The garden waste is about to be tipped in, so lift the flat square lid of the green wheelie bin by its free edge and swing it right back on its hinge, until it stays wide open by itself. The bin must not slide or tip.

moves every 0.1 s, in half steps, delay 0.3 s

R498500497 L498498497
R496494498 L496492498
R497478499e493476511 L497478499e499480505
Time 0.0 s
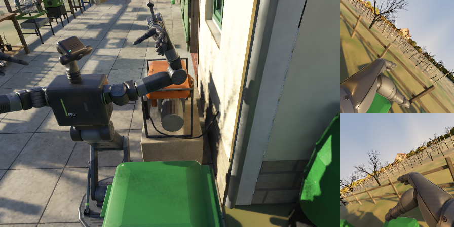C536 R354586452595526483491469405096t515488623i521606624m504606625r487607622l472604602e263640458 L475579476442524422420503560096t515512623i521394624m504394625r487393622l472396602e505643540

R497462499e488458516 L497462499e498462508
R496448498e488448516 L496448498e499450510
R497452495e493452511 L497448495e498450508
R496458493e493456508 L496456493e499456503
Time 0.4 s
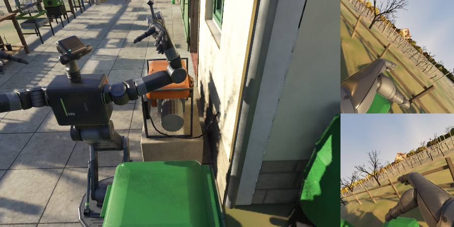C536 R354583452595526482491468406096t515488623i521606624m504606625r487607622l472604602e263638459 L475577476442524422420503560096t515512623i521394624m504394625r487393622l472396602e505642541

R497472495e491468508 L497472495e504472495
hold
R498500497 L498498497
hold
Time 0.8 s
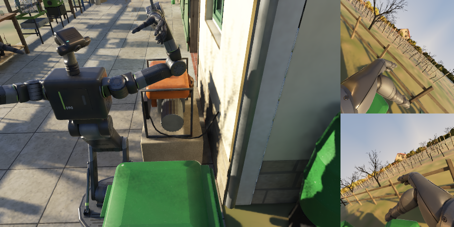C536 R353573452595526482491468406096t515488623i521606624m504606625r487607622l472604602e261628461 L475567476442524422420503560096t515512623i521394624m504394625r487393622l472396602e505632543

hold
hold
L499522459502502487500t500499500i500501500m500502500r500502500l500501501
L503548422503504477500t500493501i500507501m500507500r500507500l500505503
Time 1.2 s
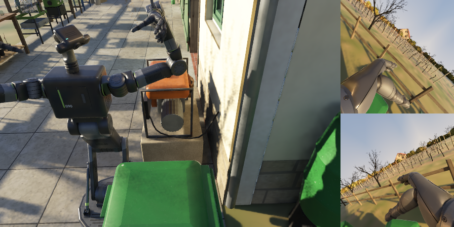C536 R354573451595526483491469405096t515488623i521606624m504606625r487607622l472604602e260626462 L475567476442524422420503560096t515512623i521394624m504394625r487393622l472396602e505631542

L506564404503506473500t500489501i500512501m500512500r500512500l500508504
L506564411503506473500t500485501i500514501m500512500r500512500l500508504
L502564416501504474500t500487500i500512500m500512500r500512500l501508504e512562326
R497498499e500498500 L498566418499504475500t500489500i500510500m500512500r500512500l501507503e492572324
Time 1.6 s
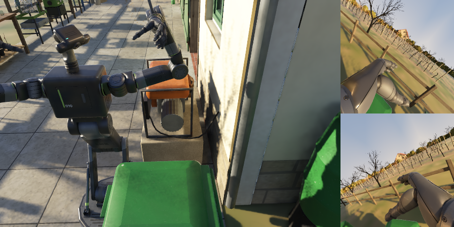C536 R353573452595526482491468406096t515488623i521606624m504606625r487607622l472604602e260626462 L476573467443530423422510562094t515508624i521399625m504398625r488398622l472399604e507634536

L499572415499504478500t500490500i500505500m500504500r500507500l501508502e480582370
L502578416499502478500t500497500i500501500m500501500r500501500l500502501e477588425
L499580419498502476500t500496500i500502500m500501500r500501500l500503500e477590456
L498582420498500476500t501486499i500508500m500506500e472590463
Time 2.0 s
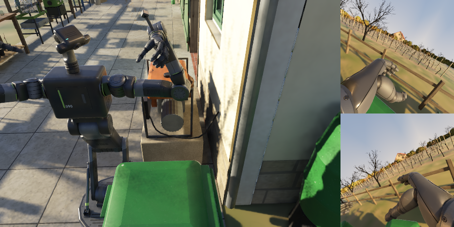C536 R354573451595526482491469405096t515488623i521606624m504606625r487607622l472604602e260626462 L477587450447540425427524564063t515492624i521415625m504414625r488414622l473409609e509647504

L492584423499498478500t500501500i500501500m500503500r500502500
L485584423500496479500i500499500
L477584425502494480500
L471586427502494480500
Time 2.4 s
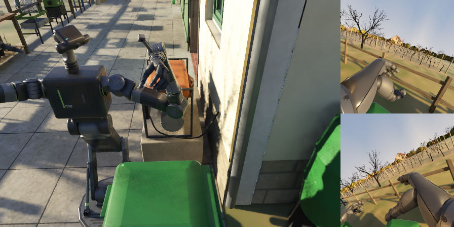C536 R354573451595526483491469405096t515488623i521606624m504606625r487607622l472604602e260626462 L477605433453546425433536564049t516482624i521420626m504417625r488415622l473414609e504665492

L467586431502492480500e467562499
L460588435505488481500e465556492
L453586439505486481500e467546491
L446588443506484483500
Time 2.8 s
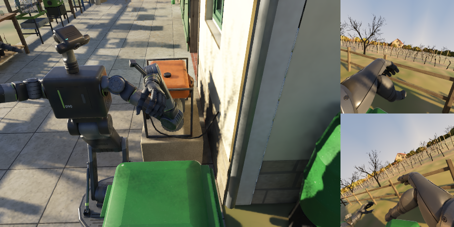C536 R353573451595526483491469405096t515488623i521606624m504606625r487607622l472604602e260626462 L473623417463553424436545562057t515489624i521417626m504417625r488416622l473414609e497680489

L443586450506484483500
L437588456505482481500
L431588466502480480500
L429588477501480481500
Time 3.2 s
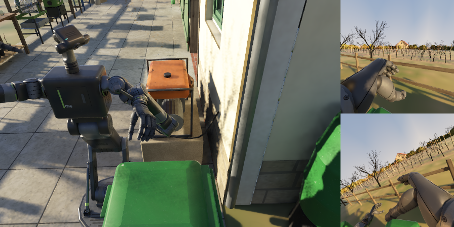C536 R353573451595526483491469405096t515488623i521606624m504606625r487607622l472604602e260626462 L464641405478560423437551558058t515490624i521417626m504417625r488416622l473414609e490691488

L424588489501480481500
L422588497501480481500e438548490
L422588509498480480500e440546500
L422588518498482480500
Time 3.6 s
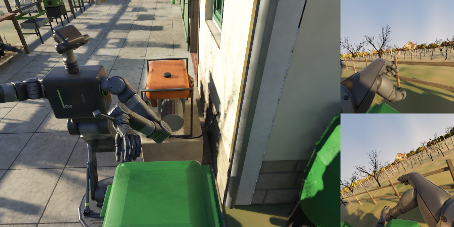C536 R353573451595526483491469405096t515488623i521606624m504606625r487607622l472604602e260626462 L450660399497563422437559550058t515490624i521417626m504417625r488416622l473414609e481699484

L423586526495482480500
L424584533494484478500
L427586538492486479500e447540528
L429586541490486478500e451534531
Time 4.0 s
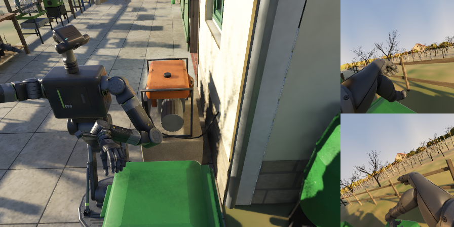C536 R353573451595526483491469405096t515488623i521606624m504606625r487607622l472604602e260626462 L435679401516561423439568541058t515490624i521417626m504417625r488416622l473414609e468710484

L431586545487488478500e454530532
L433586548487488478500e443534549
L437588551484490477500e443534557
L440588556483494475500e442530567
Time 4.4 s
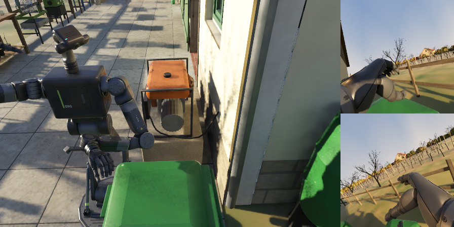C536 R353573451595526483491469405096t515488623i521606624m504606625r487607622l472604602e260626462 L420696409533552421447579530058t515490624i521417626m504417625r488416622l473414609e457718490

L445590557482496473500e449524560
L449592560482498473500
L455594558482500473500
L462596557481502472500
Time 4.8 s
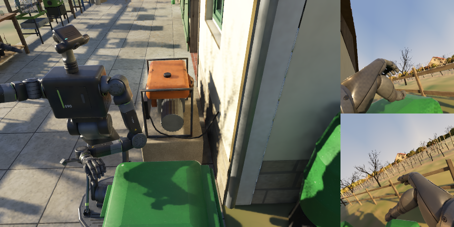C536 R353573451595526483491469405096t515488623i521606624m504606625r487607622l472604602e260626462 L408714420546536419460590517058t515490624i521417626m504417625r488416622l473414609e445725501

L472598551482506469500e462506518
L482600541484508468500e456504519
L492594530486510469500e453502511
L497582523490510471500
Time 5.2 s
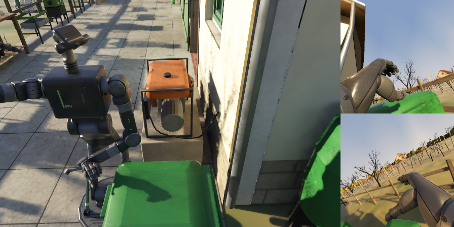C536 R353573451595526483491469405096t515488623i521606624m504606625r487607622l472604602e260626462 L399733432550514415479598504058t515490624i521417626m504417625r488416622l473414609e437727508

L500556512492508479500
L502526503
hold
hold
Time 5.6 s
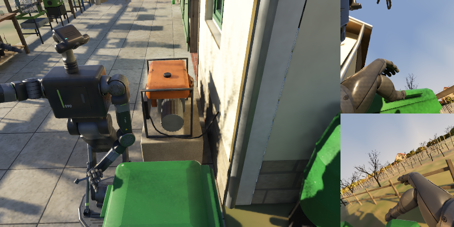C536 R353573451595526483491469405096t515488623i521606624m504606625r487607622l472604602e260626462 L396750438545494411500600494058t515490624i521417626m504417625r488416622l473414609e428728510

hold
hold
hold
hold
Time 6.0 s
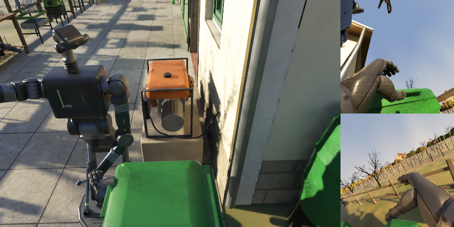C536 R353573451595526483491469405096t515488623i521606624m504606625r487607622l472604602e260626462 L396751438544493411502600493058t515490624i521417626m504417625r488416622l473414609e425728509

L503498498
hold
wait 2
L504500500503498501500t500499500m500501500l500501500
L520502495506488503500t500494500i500506500m500506500r500506500l500506500
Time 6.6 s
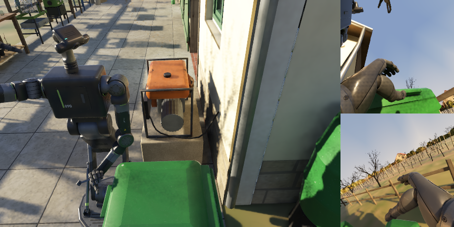C536 R353573451595526483491469405096t515488623i521606624m504606625r487607622l472604602e260626462 L396751438544493411502600493058t515490624i521417626m504417625r488416622l473414609e426728509

L536504491513478506500t500489500i500511500m500511500r500511500l500511500
L546504487517472509500t500491500i500504500m500502500r500506500l500505500
L547504489518472508500t499500500i500501500m500501500r500501500
L545500490517474506500t500498500i500503500m500503500r500503500l500503500
L542498489516476507500t501491498i500508499m500505499
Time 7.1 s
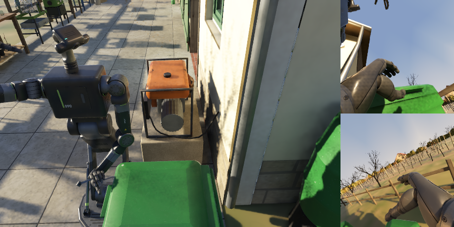C536 R353573451595526483491469405096t515488623i521606624m504606625r487607622l472604602e260626462 L400752437551498414501600498047t515485624i521422626m504422625r488421622l473420609e426728510

L534496492512480505500t502477494i500514497m500507498
L524496493509486504500t500499500i500502500m500501500l500501500
L514486496504492502500t499507502i500496501m500500501
L505472497501494502500t498512503
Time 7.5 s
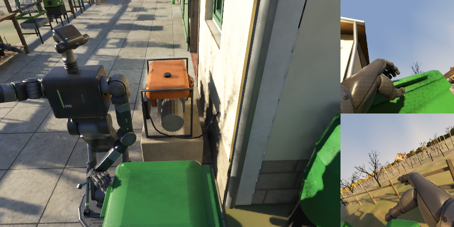C536 R353573451595526483491469405096t515488623i521606624m504606625r487607622l472604602e260626462 L410753435566511426495599510037t515479624i521427625m504426625r488426622l473424609e429728512

L502458499499490503500t499505501
L502444499498484504500t500501500
L503424498495478507500t500494499e492502507
L505412497494476510500t500491499e479502515
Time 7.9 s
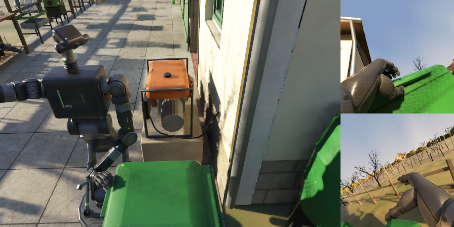C536 R353573451595526483491469405096t515488623i521606624m504606625r487607622l472604602e260626462 L413750434571515431492599513036t515479625i521429625m504428625r488427622l473425609e430728513

L512396497493474516500t499489499e475500512
L520388498492472518500t500488499
L524382498493472520500t500487499
L529386497495474519500t500487498
